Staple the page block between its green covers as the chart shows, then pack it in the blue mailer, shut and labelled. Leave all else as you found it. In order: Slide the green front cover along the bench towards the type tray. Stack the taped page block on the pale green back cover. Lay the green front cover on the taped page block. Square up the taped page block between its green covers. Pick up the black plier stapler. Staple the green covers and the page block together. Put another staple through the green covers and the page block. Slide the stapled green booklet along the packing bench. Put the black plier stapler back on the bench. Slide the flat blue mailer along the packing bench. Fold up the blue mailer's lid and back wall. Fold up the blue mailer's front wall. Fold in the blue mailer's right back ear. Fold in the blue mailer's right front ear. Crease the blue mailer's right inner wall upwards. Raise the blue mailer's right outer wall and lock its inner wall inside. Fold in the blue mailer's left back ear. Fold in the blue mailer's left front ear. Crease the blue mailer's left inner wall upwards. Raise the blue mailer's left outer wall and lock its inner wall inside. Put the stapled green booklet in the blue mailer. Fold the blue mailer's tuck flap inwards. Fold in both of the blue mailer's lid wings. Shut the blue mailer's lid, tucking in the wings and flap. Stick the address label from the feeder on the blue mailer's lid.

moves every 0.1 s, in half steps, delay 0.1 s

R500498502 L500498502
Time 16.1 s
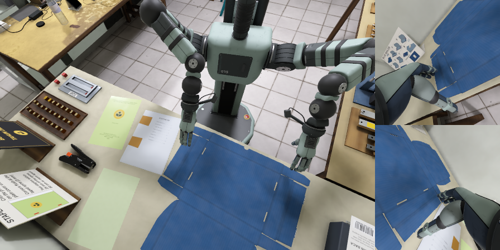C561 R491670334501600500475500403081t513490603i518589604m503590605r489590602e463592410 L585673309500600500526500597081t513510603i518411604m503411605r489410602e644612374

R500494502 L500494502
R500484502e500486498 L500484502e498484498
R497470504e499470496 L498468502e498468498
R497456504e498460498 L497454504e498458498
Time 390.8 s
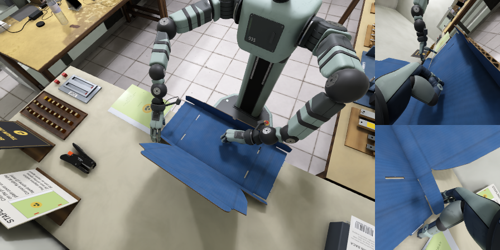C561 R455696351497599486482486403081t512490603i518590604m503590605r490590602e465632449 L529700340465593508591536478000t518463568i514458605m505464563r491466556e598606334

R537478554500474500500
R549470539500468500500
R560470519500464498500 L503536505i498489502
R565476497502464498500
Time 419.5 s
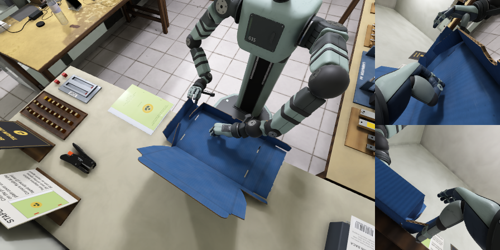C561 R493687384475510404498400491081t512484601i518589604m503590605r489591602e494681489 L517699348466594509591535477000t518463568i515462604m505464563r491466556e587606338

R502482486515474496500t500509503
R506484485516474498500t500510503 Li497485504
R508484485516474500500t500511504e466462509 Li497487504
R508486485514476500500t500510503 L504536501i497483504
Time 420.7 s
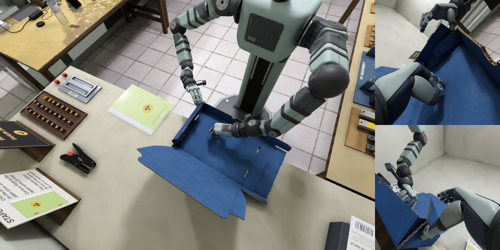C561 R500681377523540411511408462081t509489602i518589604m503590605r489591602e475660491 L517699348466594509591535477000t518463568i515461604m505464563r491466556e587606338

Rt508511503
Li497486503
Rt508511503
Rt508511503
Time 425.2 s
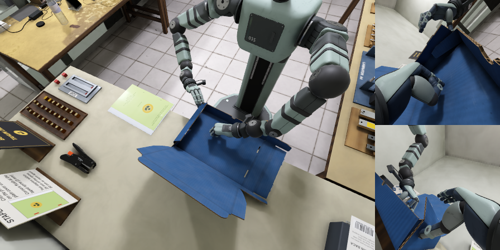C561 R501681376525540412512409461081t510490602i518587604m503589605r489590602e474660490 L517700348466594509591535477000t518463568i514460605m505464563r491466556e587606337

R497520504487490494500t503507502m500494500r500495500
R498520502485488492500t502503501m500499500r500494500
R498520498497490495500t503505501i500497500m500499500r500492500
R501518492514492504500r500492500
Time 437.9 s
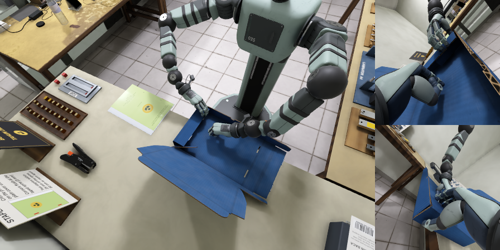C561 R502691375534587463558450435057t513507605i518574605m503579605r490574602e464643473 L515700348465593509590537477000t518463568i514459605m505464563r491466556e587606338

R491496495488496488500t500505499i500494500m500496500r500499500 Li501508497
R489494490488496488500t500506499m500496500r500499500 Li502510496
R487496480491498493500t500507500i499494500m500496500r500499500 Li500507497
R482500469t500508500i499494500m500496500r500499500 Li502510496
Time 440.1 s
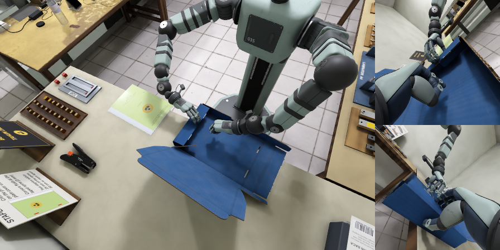C561 R493690364543579456555439443049t512509605i517569605m503572605r490572602e465645464 L517689348468594508592533478000t518464568i516464603m505464563r491466556e590594340

L528464461524480501500i499497501
L533470454530476504500
L535470452530476504500
L535470454530478504500
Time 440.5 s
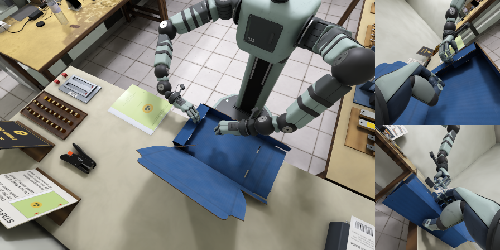C561 R493690364543579456555439443050t513508605i517569605m503572605r490572602e465645464 L521682342465592518593536494000t518463568i515461604m505464563r491466556e599592338

L532468456530478504500
L532470456530476504500
L534470456528476504500
L534470456528476504500
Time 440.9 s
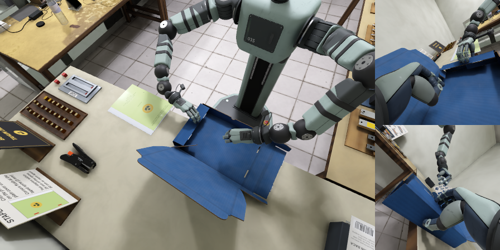C561 R493690364543579456555439443050t513508605i517569605m503572605r490572602e465645464 L528676332458585531591538518000t518463568i515460605m505464563r491466556e610593336

L532470456530476504500
L532470456530476502500
L534470456530476502500
L534470456530478504500
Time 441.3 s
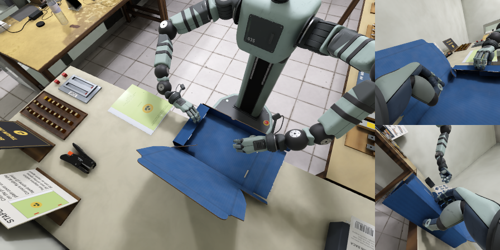C561 R494690364543579456555439443050t513508605i517569605m503572605r490572602e465645464 L534669323450576541584533542000t518463568i515460605m505464563r491466556e621593335

L534470456528476504500
L532470458528476504500
L532470460530476504500
L534470458530476504500
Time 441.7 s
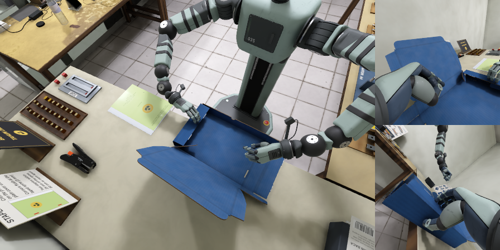C561 R494690364543579456555439443050t513508605i517569605m503572605r490572602e465645464 L541662313440565546575524562000t518463568i515460605m505464563r491466556e631594336

L534470458530476504500
L532468458530478504500
L532470458528478502500
L534470460528476502500
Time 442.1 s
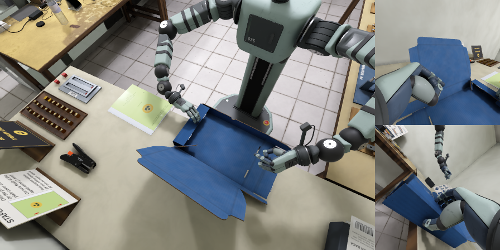C561 R494690364543579456555439443050t513508605i517569605m503572605r490572602e465645464 L547655304430553549562510578000t518463568i515460605m505464563r491466556e639595338

L534470460528476504500
L532468460530476504500
L532468460530476504500
L532470460528476504500
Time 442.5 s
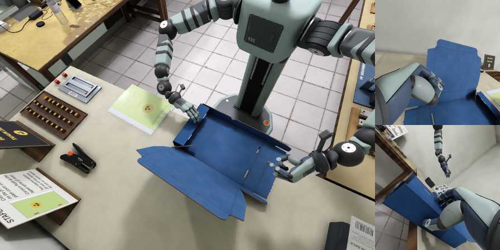C561 R494690364543579457555439443050t513508605i517569605m503572605r490572602e465645464 L554649294421540545547492588000t518463568i515460605m505464563r491466556e645595341

L532470462528478502500
L532468462528478502500
L522474459528478502500
L488496442524484499500
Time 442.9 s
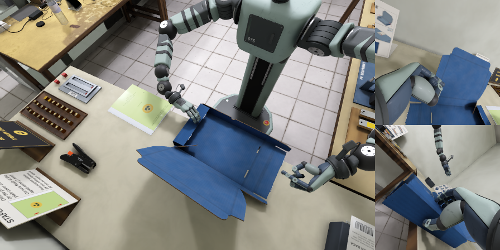C561 R494690364543579457555439443050t513508605i517569605m503572605r490572602e465645463 L561642285413530539531474591000t518463568i515460605m505464563r491466556e650594343

L450518426521490495500
L431530419520494491500
L432530424519494493500
L444524440515494494500
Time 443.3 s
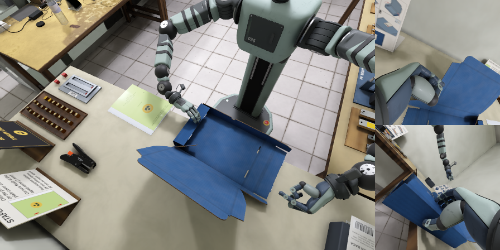C561 R494690364543579457555439443050t513508605i518569605m503572605r490572602e465645463 L553644269410526536522457588000t518463568i515460605m505464563r491466556e635599335

L458516456511496495500
L463512460511496495500
L472512468508496497500
L486508486
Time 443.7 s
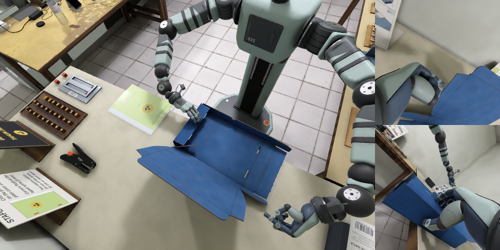C561 R494690364543579457555439443050t513508605i517569605m503572605r490572602e465645464 L542648257411526536518447583000t518463568i515460605m505464563r491466556e616613330

L500500500500498500500
hold
hold
hold
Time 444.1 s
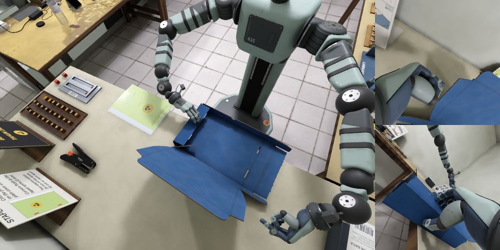C561 R494690364543579457555439443050t513508605i517569605m503572605r490572602e465645464 L541650255410526535517445582000t518463568i515460605m505464563r491466556e611618330

hold
L499498506
L499498508
L499498506
hold
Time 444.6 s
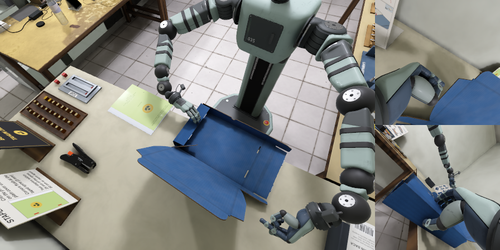C561 R494690364543579457555439443050t513508605i517569605m503572605r490572602e465645464 L540650255410526535517446582000t518463568i515460605m505464563r491466556e612617330

hold
hold
Lt500500505i499494502m500500502
Lt498506523i499478504m500497516r500501509
Lt496525535i501464502m499480535r499496529
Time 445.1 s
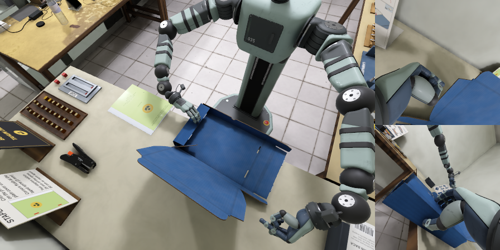C561 R494690364543579457555439443050t513508605i518569605m503572605r490572602e465645464 L540650255410526535517446582000t518463569i514459605m505464563r491466556e611618330

Lt496541529i502465499m498460537r498468544
Lt497541513i504472496m499451524r497446535
Lt499525502i503482496m500469508r499450516
Lt499511499m500484500r501476501
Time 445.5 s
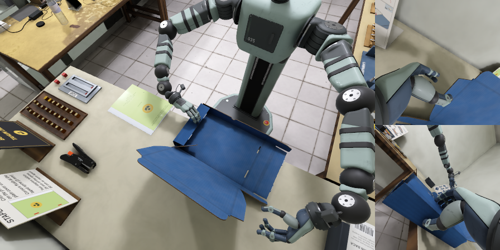C561 R494690364543579457555439443050t513508605i518569605m503572605r490572602e465645464 L540650255410526535517446582061t513498605i516421607m503428605r488439602e611618330

Lt500504499m500493499r501490498
Lm500496500
hold
Lt500501500
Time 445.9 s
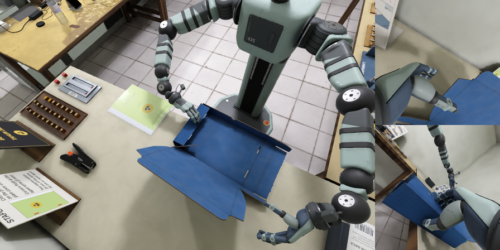C561 R494690364543579457555439443050t513508605i518569605m503572605r490572602e465645464 L540650255410526535517446582081t513511603i518413605m503411605r490410602e611618330

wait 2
L479496519
L459496535
L450494541
L450496539
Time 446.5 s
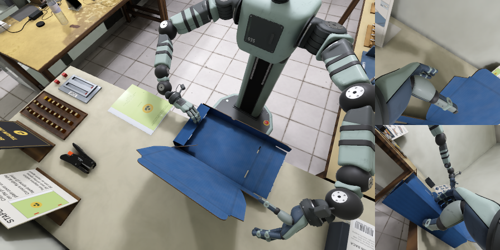C561 R494690364543579457555439443050t513508605i518569605m503572605r490572602e465645464 L536650258410526535517446582081t513511603i518413605m503411605r490410602e612613330

L450496539500500502500e492480503
L456494538e497484504
L483488538498500502500
Rt500499500i500502500m500499500 L507480537496502501500
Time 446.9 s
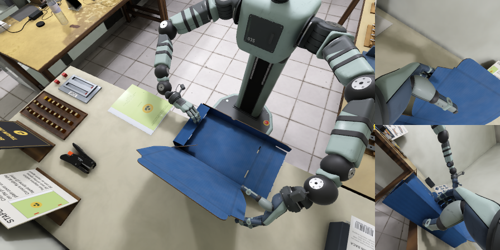C561 R494690364543579457555439443050t513508605i518569605m503572605r490572602e465645464 L525649266410525535517446582081t513511603i518413605m503411605r490410602e612607331

L521478537494502501500i500498499
Ri500502501 L515484524i500497499
L507494509
Rm501498500
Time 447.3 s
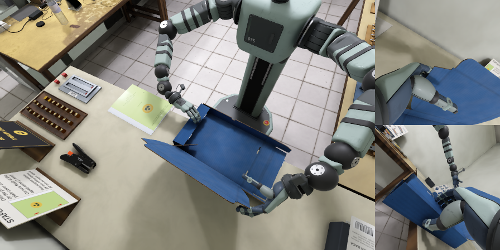C561 R494690364543579456555439443052t513508605i518571605m503572605r490572602e465645464 L528645273410526535518449584081t513510603i518413605m503411605r490410602e619600333

R500500502 L500498502i500499500
L503496507
L509494511498500500500i500501500
Rm500497501 L515488520496502501500
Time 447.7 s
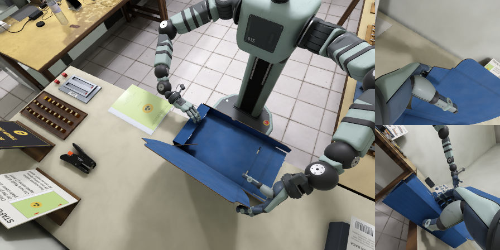C561 R493690364543579456555439443052t513508605i518572606m504573605r490572602e465645464 L528645273410526535518449584081t513510603i518410604m503411605r490410602e619600333

Ri500499499m500496500 L520482531496502501500
Rm500496500 L521480535493502503500
Ri500499499 L522486533492502503500
L522490533492504503500
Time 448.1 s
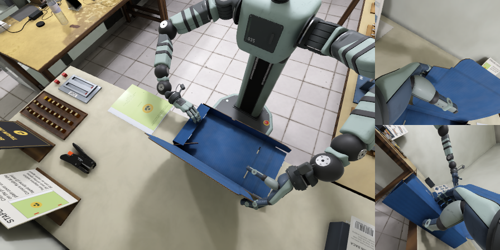C561 R494689364543579456555439443052t513508605i518571605m503572605r490572602e465645464 L532642279410526535520453586081t513510603i518411604m503411605r490410602e628595335

Rm500496500 L522492533492504503500
Ri500500501 L522490533491502505500
L522490533489502505500
L520494533492504503500
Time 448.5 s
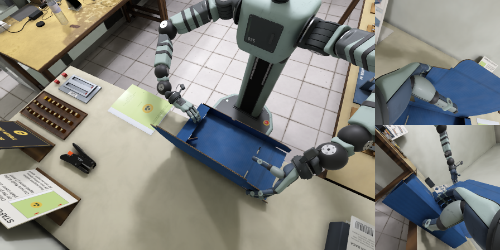C561 R494689364543579456555439443051t513508605i518571605m503572605r490572602e465645464 L536641285410526535522458588081t513510603i518411604m503411605r490410602e635594337

L520496533492504503500
L520498531492502503500
L518498531492502503500
L520500531492504503500
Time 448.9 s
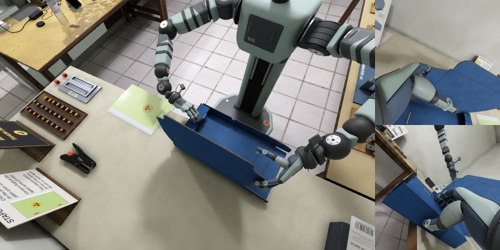C561 R494689364543579456555439443051t513508605i518571606m503571606r490572602e465645464 L540640291410526535525465590081t513510603i518411604m503411605r490410602e642593340

Ri500500499m500496499 L520498531492504503500
L513498524
hold
hold
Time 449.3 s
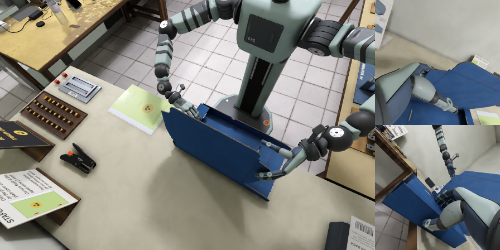C561 R494689364543579456555439443051t513508605i518571605m503571605r490572602e465645464 L544640297410526535527470592081t513510603i518411604m503411605r490410602e648594342

Ri500500501 L500498502
hold
Rt500502500i500497500m500499500r500497500
R504502503505498505500t500503500i500498500r500495500
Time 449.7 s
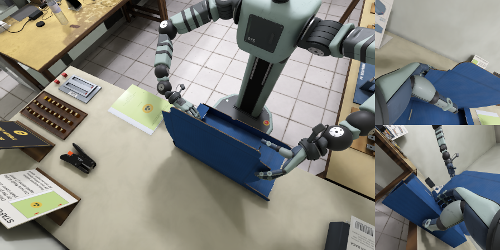C561 R494689364543579456555439443051t513507605i518571606m503571605r490572602e465645464 L544640297410526535527470591081t513510603i518411604m503411605r490410602e648594342

R505504505509496509500t500507500i500496500m500498500r500494500 Lr499501500
R509506505510496512500t500507500
R509506505510496512500
R508506503510496512500t501506500i500495500m500495500
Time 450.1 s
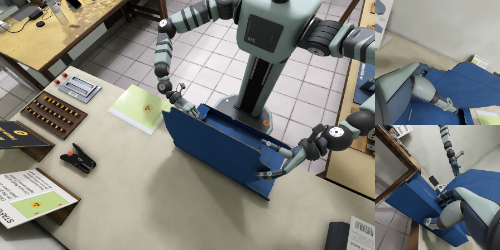C561 R494690364539584462560446441046t512512605i518569605m503571605r490566602e464642462 L544640297410526535527470591081t513510603i518411604m503411605r489410602e648594342

R506506503512498514500
R504506501514498514500t501505499i500495499m500495499 Lr501500500
R504508501514496514500
R504510503512496512500m500495500r500499500
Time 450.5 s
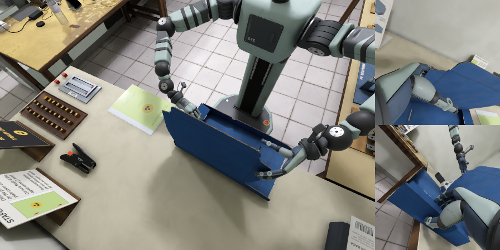C561 R495691364531590470566457438041t512514604i517567605m503569605r490566602e464639459 L544640297410526535527470591081t513510603i518411604m503411605r489410602e648594342

R503512505512496512500i500497500m500497500
R503512505512494512500
R501510504511496510500m501497500
R501508504507498505500
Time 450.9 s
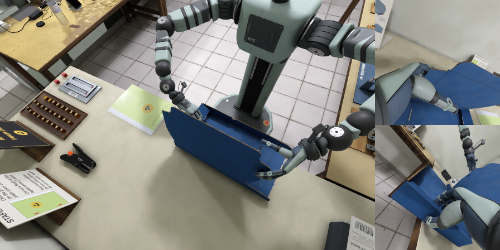C561 R495692364524594478571467438038t513516604i517565605m503568605r490565602e464635455 L544640297410526535527470591081t513510603i518411604m503411605r490410602e648594342

hold
hold
R503508505507498509500
R505510505514496516500
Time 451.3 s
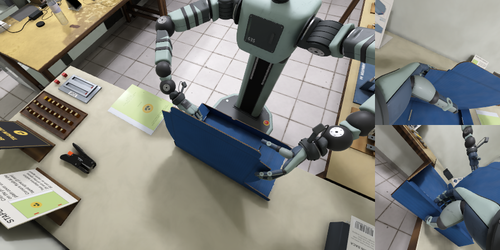C561 R495693364522595480572470437037t513517604i517565605m503568605r490566602e464634454 L544640297410526535527470591081t513510603i518411604m503411605r490410602e648594342

R505510505516496518500
R506510503516498516500
R503510505518498519500m500498500r500499500
R501510504517498521500e510484459
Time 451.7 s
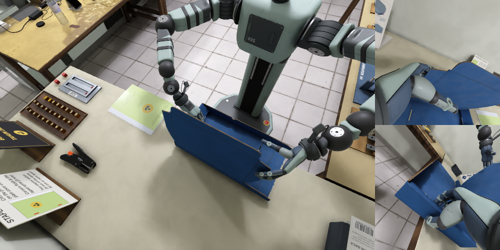C561 R496694364511599490576486437037t513517604i517565605m503567605r490565602e465630449 L544640297410526535527470591081t513510603i518411604m503411605r490410602e648594342

R501510504517496521500e514486460
R499508504518498519500t500504500i500496500m500496500
R497506506512500514500
hold
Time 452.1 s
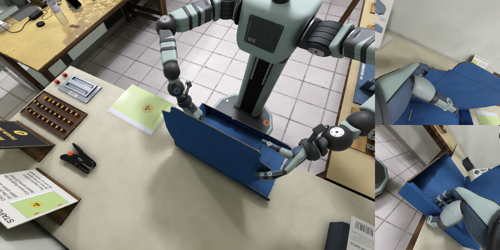C561 R496695365497600502578504437033t513519604i517564605m503565605r490565602e467626441 L544640297410526535527470591081t513510603i518411604m503411605r490410602e648595342

hold
hold
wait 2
R497504506500500500500
R495504509
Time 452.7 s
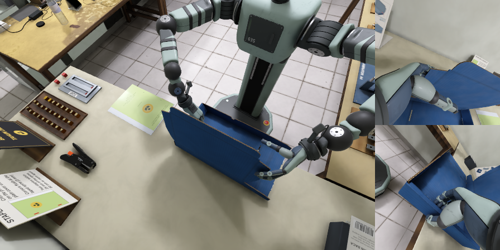C561 R496695365496600503578505437032t513519604i517563605m503564605r490564602e468625440 L544640297410526535527470591081t513510603i518411604m503411605r490410602e648595342

R492504511498500498500
R492502511
R493502509
R493502509500500498500t500504499i500496500m500497500
